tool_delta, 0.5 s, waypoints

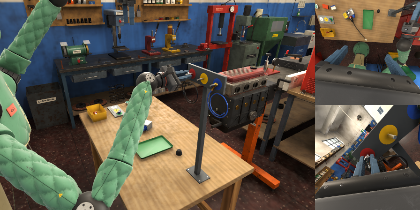R 137 296 908, 86 0 51, 42 56 -71, 16. L -135 77 1040, 0 100 0, 35 0 -94, 110. Camera 865, 0 44 90, 100 0 0

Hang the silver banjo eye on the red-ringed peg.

R500501510500500500484 L500500500500500500500
